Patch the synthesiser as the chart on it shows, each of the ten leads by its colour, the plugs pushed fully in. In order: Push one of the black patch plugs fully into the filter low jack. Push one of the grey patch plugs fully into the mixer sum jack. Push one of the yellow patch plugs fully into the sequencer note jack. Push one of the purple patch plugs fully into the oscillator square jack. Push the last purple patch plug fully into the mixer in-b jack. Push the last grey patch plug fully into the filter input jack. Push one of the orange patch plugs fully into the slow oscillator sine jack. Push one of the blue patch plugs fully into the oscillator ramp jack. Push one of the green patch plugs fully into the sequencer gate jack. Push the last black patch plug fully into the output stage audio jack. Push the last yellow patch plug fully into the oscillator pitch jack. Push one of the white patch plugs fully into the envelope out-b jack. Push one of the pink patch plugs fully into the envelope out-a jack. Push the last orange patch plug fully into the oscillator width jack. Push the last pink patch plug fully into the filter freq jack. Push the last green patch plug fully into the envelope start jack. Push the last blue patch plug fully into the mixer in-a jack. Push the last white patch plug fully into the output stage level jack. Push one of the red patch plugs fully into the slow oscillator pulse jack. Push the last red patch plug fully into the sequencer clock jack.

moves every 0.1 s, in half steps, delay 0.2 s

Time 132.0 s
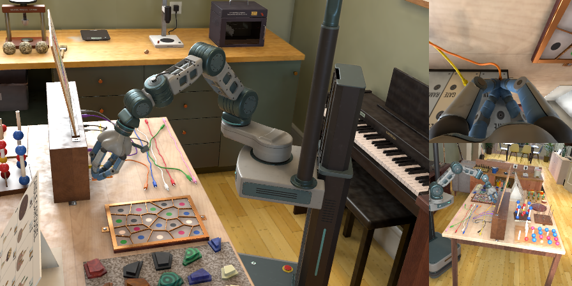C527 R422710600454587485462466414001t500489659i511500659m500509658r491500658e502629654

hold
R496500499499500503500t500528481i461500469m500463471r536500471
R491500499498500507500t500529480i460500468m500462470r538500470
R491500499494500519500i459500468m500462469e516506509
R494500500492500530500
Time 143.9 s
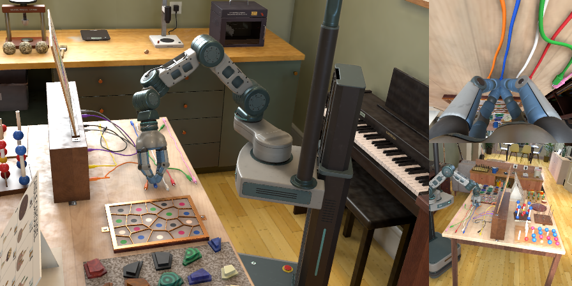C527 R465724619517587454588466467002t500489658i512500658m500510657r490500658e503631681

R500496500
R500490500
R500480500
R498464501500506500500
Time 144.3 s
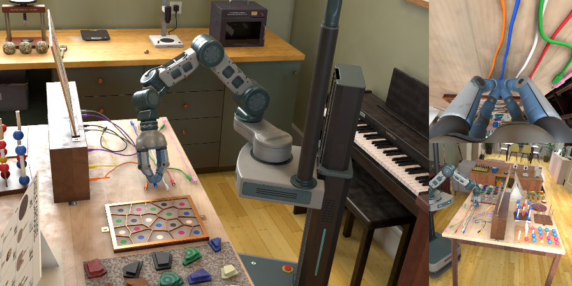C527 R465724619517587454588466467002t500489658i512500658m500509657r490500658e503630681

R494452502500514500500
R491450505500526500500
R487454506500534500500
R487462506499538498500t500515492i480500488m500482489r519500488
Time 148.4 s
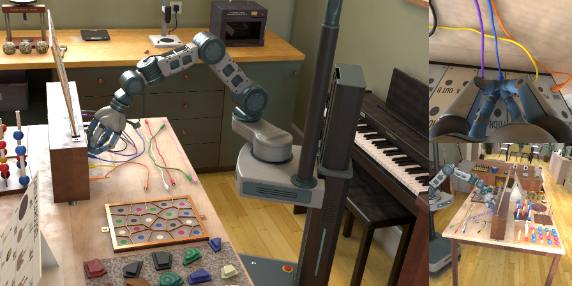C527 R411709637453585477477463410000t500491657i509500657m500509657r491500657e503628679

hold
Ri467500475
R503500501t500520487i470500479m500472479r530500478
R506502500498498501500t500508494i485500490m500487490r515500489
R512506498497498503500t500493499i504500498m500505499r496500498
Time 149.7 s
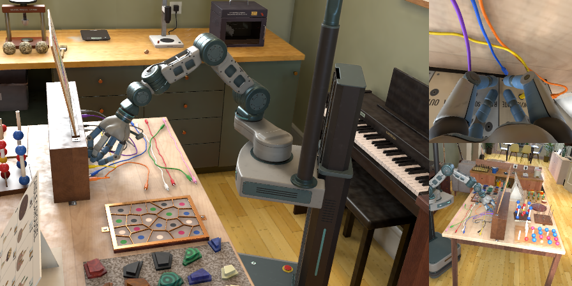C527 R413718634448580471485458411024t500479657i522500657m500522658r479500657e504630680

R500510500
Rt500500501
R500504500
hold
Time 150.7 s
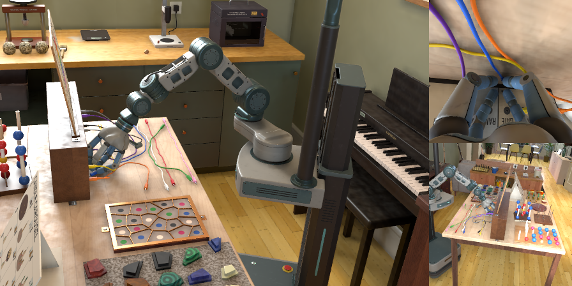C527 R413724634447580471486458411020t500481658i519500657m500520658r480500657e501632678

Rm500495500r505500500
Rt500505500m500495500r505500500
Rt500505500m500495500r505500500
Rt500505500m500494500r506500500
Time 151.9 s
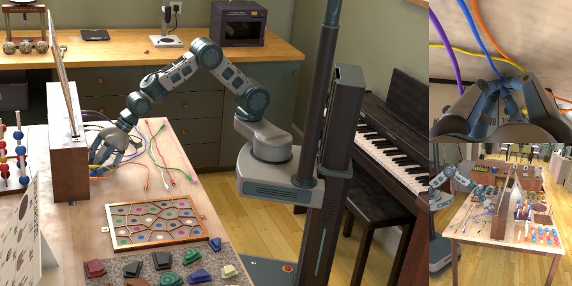C527 R413724634447580471486458411000t500492660i517500656m500509660r488500661e501632678

hold
Ri495500498
Rm500487493
R502500499499500498500
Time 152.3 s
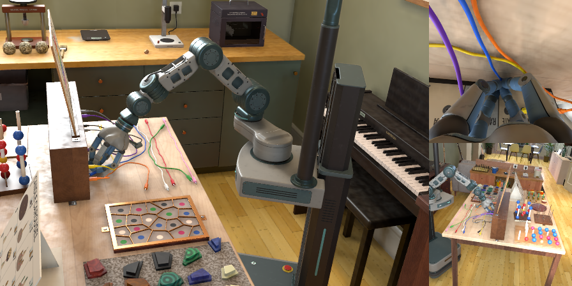C527 R413724634447580471486458410000t500493660i515500656m500508660r488500661e502632678

R507500502501500497500
R520498508504504492500t500511494i494500497r517500491
R530498513506508487500m500486493
R527498510507506489500t500512494m500486492r518500491
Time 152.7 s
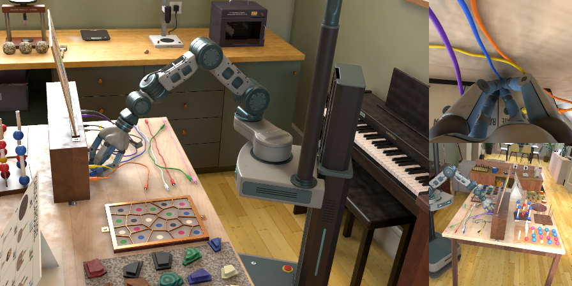C527 R413724634448580471485458410000t500493660i515500656m500508660r488500661e502632678

R517502507504504492500i494500497m500484491r519500490
R510500503t500513493i493500496m500483490r520500489
R505500502501502497500t500514492i492500496m500482490r521500488
hold
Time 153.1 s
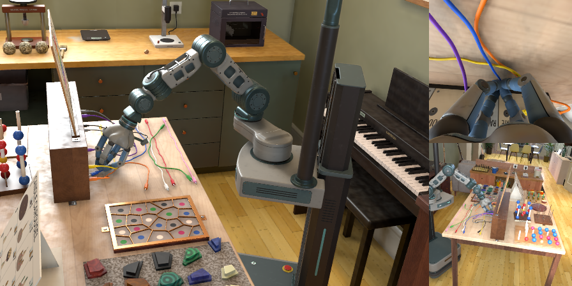C527 R419724636453585476479463410000t500493660i514500656m500508660r488500661e504630678

hold
R500500500
hold
hold
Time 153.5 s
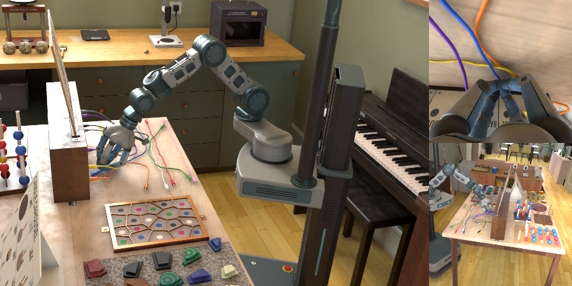C527 R419724636454586477477463410000t500493660i513500655m500508660r489500661e504629678

hold
Rt500511494i494500497m500485491r518500490
Rt500501496i499500499m500496495r507500493
Rt500490497i505500501m500508497r495500496
Rt500485500i507500502m500512498r491500497
Rt500489500
hold
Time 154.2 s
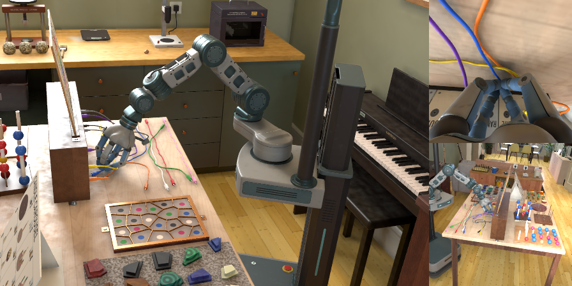C527 R419724636454586477477463410001t500490658i515500655m500510658r487500659e504629678

hold
hold
hold
hold
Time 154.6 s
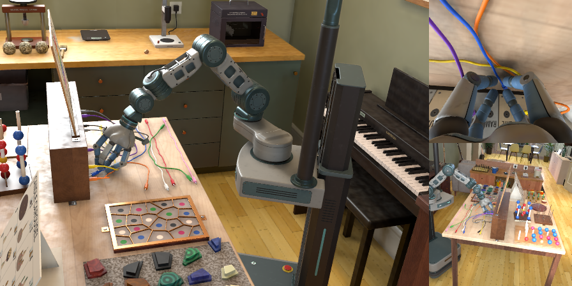C527 R419724636454586477477463410022t500479658i520500657m500520657r479500657e504629678

R500490500
R500472500
R502450499500498500500
R503430501501496497500
R497438499501496497500
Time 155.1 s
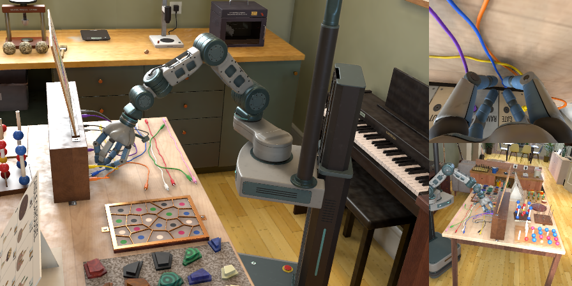C527 R419720636454586477477463410022t500479658i520500657m500520657r479500657e505628678

R487472492501496497500
R483502489501496497500
R487508492
R495506498
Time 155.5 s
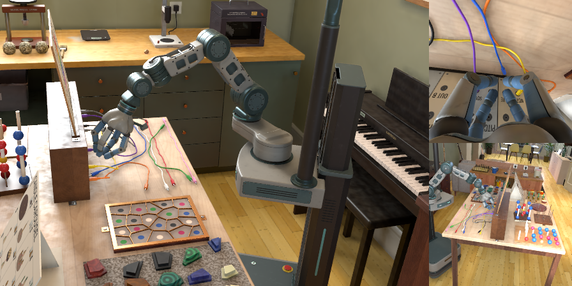C527 R418711635456586476480464409022t500479658i520500657m500520657r479500657e507625680

R497502499
hold
hold
R500500500
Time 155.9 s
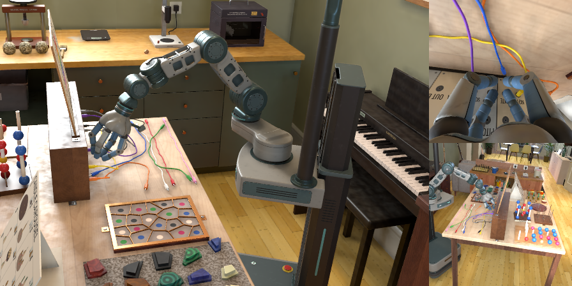C527 R417712635456587476480465409022t500479658i520500657m500520657r479500657e505626679

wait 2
R497512497498494505500
R494526494495486510500
R491542493492480513500
R490550491490480514500e486534513
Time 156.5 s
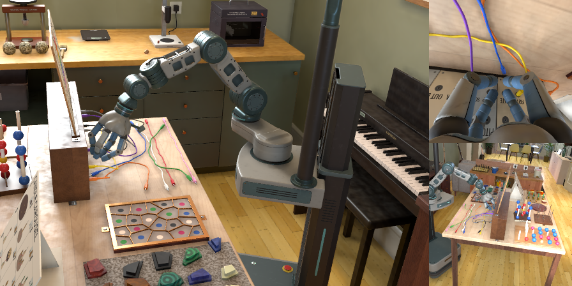C527 R416713634455586475482464409022t500479658i520500657m500520657r479500657e504627679

R494542494493486509500e486528509
R497526497e491518503
R500514500498498501500e494508502
R500510500
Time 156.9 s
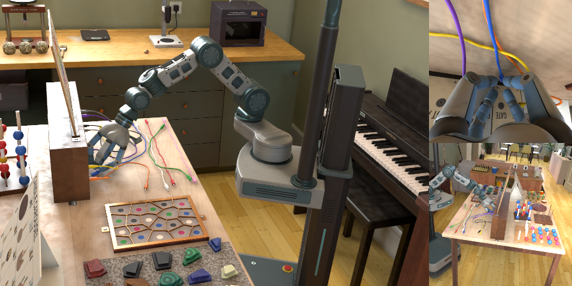C527 R414722632452580464497458409022t500479658i520500657m500520657r479500657e502632681

hold
hold
hold
hold
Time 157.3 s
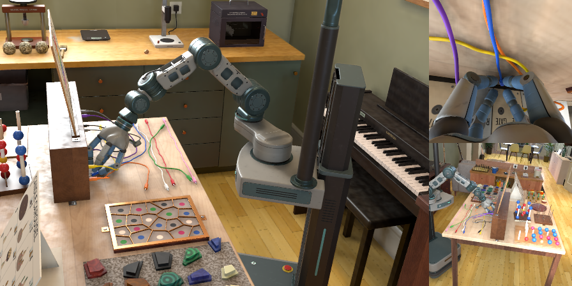C527 R414724632452580463498457410022t500479658i520500657m500520657r479500657e501633681

Rt500505500i496500500m500496500r505500500
hold
Rt500505500i496500500m500496500r505500500
Rt500505500i496500500m500496500r505500500
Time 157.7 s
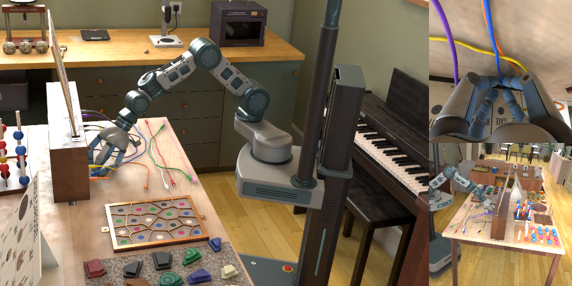C527 R414724632452580463498457410018t500482658i519500657m500519657r481500658e501633681

Rt500505500i496500500m500496500r505500500
Rt500505500i495500500m500496500r505500500
Rt500506499i495500500m500496500r505500500
Rt500507499i494500499m500496500r506500499
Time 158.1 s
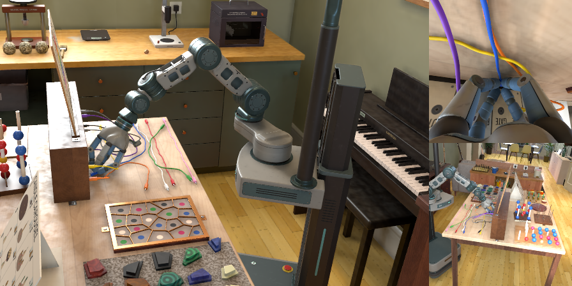C527 R414724632452580463498457410008t500487658i515500658m500514657r487500658e501633681

Rt500507499i498500499m500495500r506500499
Rt500503499m500494500r507500499
Rm500493499r508500498
Rt500509495i489500495m500492495r510500494
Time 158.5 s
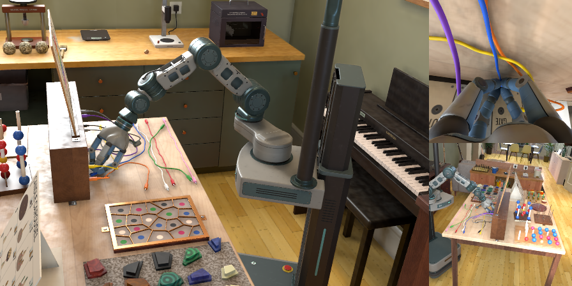C527 R414724632452580463498457410003t500489660i515500659m500512658r489500659e501633681

Rt500511495i488500495m500491494r511500493
Rm500491494
hold
hold
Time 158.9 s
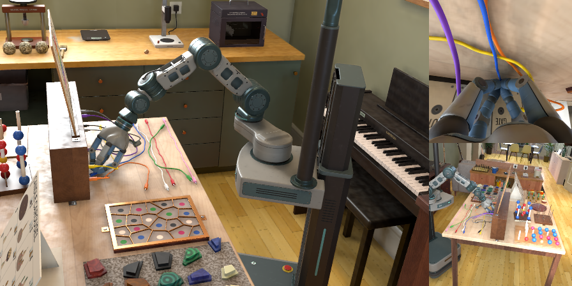C527 R414724632452580463498457410001t500490659i513500658m500510658r490500659e501633681

R503500501i490500495
R506500504500502500500
R511498507502504499500
R513498508502504499500
R518500511501506497500
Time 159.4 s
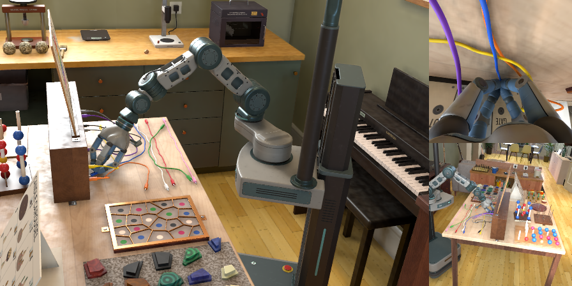C527 R415724633452580464497457410001t500490659i512500658m500510658r489500659e501633681

R519500512503506497500
R517500511503506497500
R511500507501504497500
R506500504
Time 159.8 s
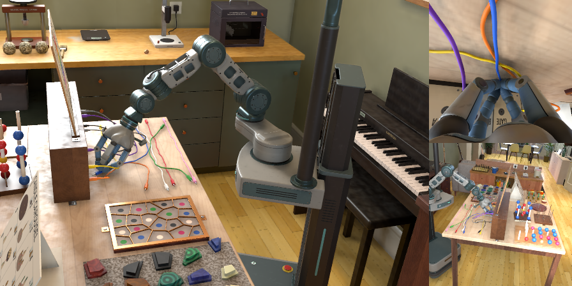C527 R419724635452581467493459409001t500490659i512500658m500510658r489500659e504631681

R503500501
hold
hold
hold
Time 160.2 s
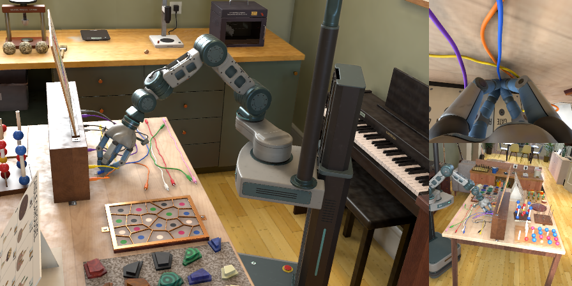C527 R420724636452582468491459409001t500490659i512500658m500510658r489500659e505630681

Rt500504497i495500497m500496497r506500496
Rt500495498i502500498m500504499r497500498
Rt500489499i508500499m500510500r491500499
Ri508500499r491500499
Rt500493500r493500500
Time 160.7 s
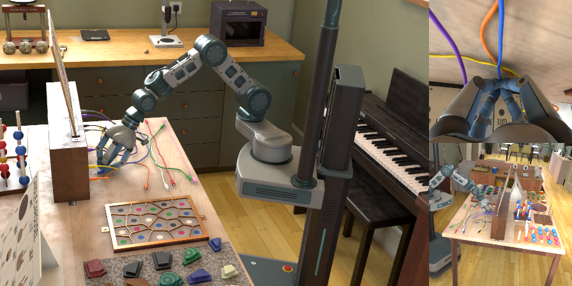C527 R420724636452582468491459409006t500487658i514500657m500513657r487500658e505630681

Rt500498500m500503500
hold
Ri500500501
hold
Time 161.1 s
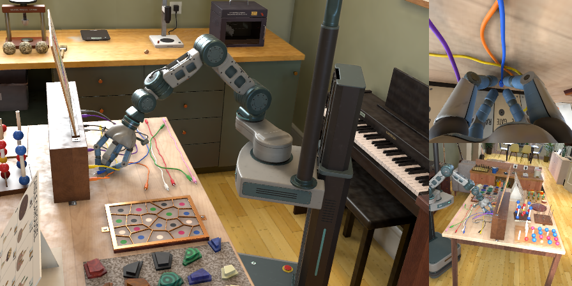C527 R420724636452582468491459409022t500479658i521500657m500520658r480500657e505630681

hold
R497498499501500497500
R495500498504498494500
R494502494507496491500
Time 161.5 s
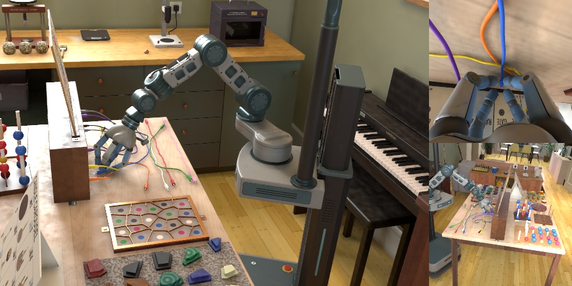C527 R420724636452582468491459409022t500479658i521500658m500521658r479500657e505630681

R494502494509496488500
R494500496506496492500
R495500498502498495500
hold
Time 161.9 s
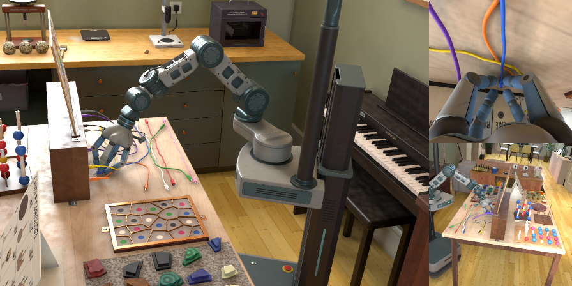C527 R419724635459586471491465407022t500479658i521500658m500521658r479500657e502631680

hold
hold
R497498499
R494498496
R491498493
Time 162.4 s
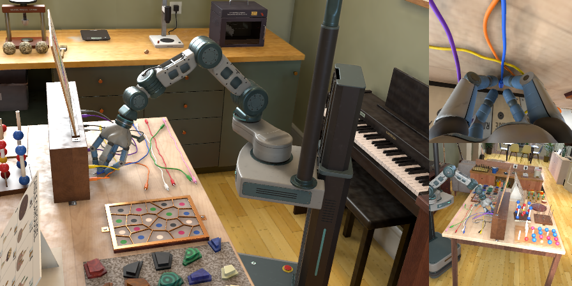C527 R418724634460587471491465407022t500479658i521500658m500521658r479500657e501631679

R491500493
R494500496
hold
R499498498
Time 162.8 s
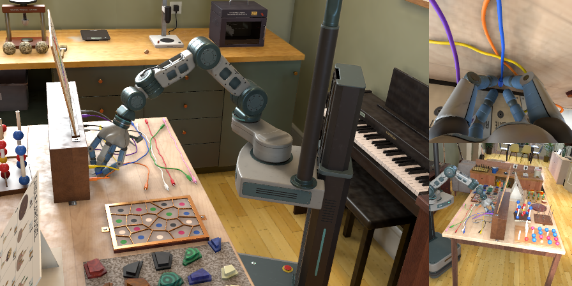C527 R417724633460587471491465407022t500479658i521500658m500521658r479500657e500632678

hold
R500500500
hold
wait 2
Rt500506500i494500500m500495500r505500500
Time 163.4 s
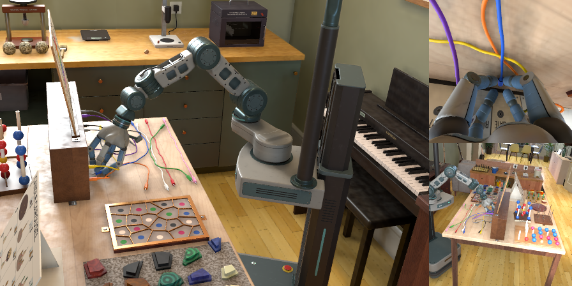C527 R416724633460587471491465407022t500479658i521500658m500521658r479500657e499632678

hold
Rt500506500i494500500m500495500r505500500
Rt500501499i499500499m500494500r505500500
Rm500494500r505500500
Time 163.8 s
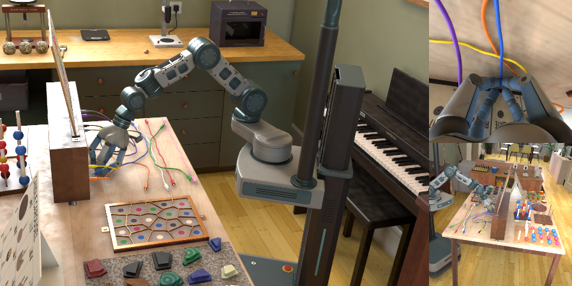C527 R416724633460587471491465407014t500484658i517500658m500517658r483500658e499632678

Rm500494500r505500500
Rm500494500r505500500
Rm500494500r506500500
Rm500493499r507500499
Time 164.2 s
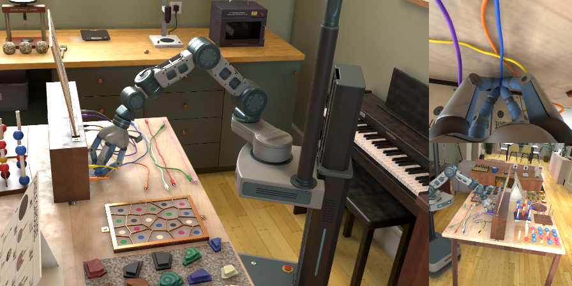C527 R416724633460587471491465407008t500483657i518500658m500511658r488500658e499632678

Rm500491498r508500499
Rr509500498
Rt500504498i493500497m500489494r511500494
Rt500506498i490500496m500486492r513500492
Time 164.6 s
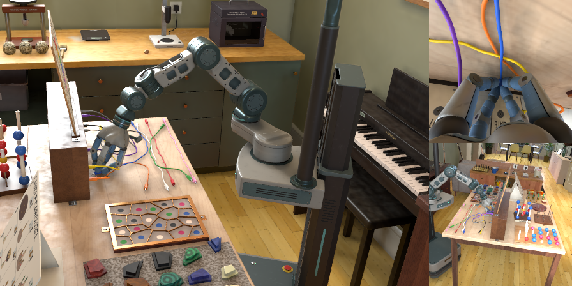C527 R416724633460587471491465407007t500483657i518500658m500510661r489500660e499632678

Rt500506498r513500492
hold
hold
hold
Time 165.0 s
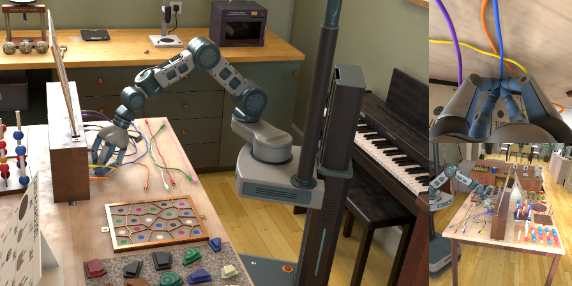C527 R416724633460587471491465407004t500486657i515500657m500509660r490500660e499632678

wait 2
R503500501
hold
R503500501
R503500501
R503502503
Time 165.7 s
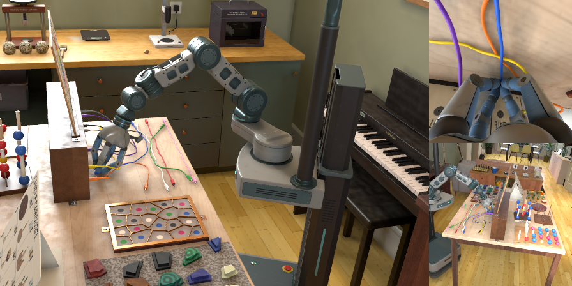C527 R417724633460587471491465407004t500486657i515500657m500509660r490500660e500632678

hold
hold
hold
R503500501
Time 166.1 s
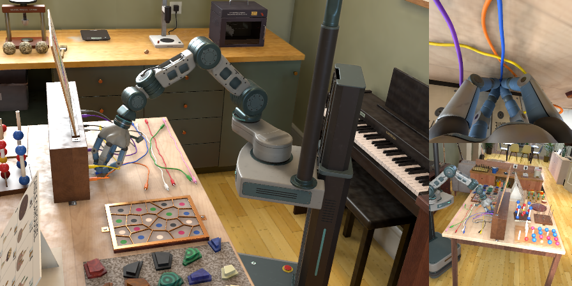C527 R417724634460587471491465407004t500486657i515500657m500509660r490500660e500632678

hold
hold
hold
hold
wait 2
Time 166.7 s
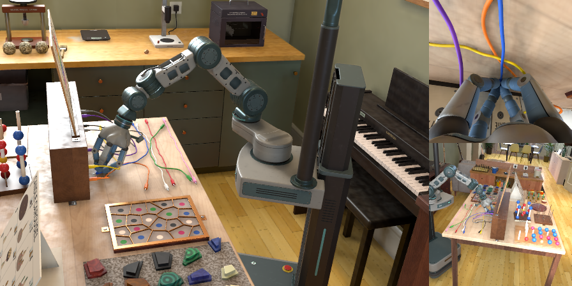C527 R418724634460587471491465407004t500486657i515500657m500509660r490500660e500632679

R502496499502498499500
R504490501
R511482502500496500500
R518476502500492500500
R528470501500486500500
R537472496500480500500
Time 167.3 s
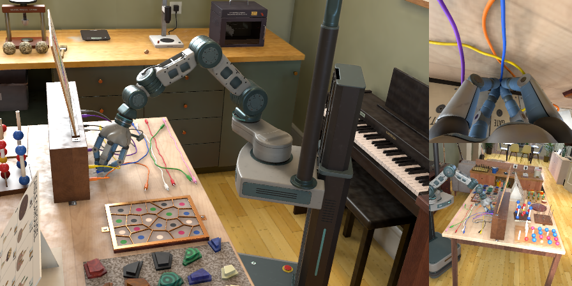C527 R419723634461587471492466406004t500486657i515500657m500509660r490500660e501631679

R545476495500472500500
R550482491500464500500
R549490487499460498500
R543494483499460498500
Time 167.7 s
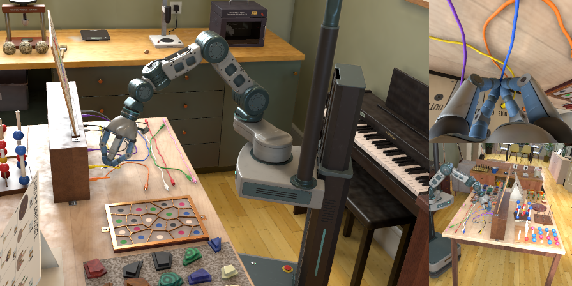C527 R426717633465587466506466406004t500486657i515500657m500509660r490500660e507627682

R538500481499462498500
R532502476500462500500
R526504472500462500500
R523508469500462500500
